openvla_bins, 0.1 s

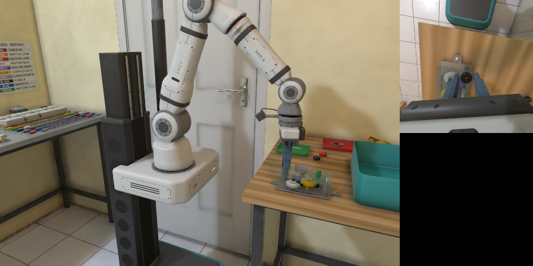R 271 90 878, 2 95 30, 21 -30 93, 31. Base. Camera 1236, -2 -96 -29

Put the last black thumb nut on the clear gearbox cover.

128 123 127 128 117 125 89 128 128 128
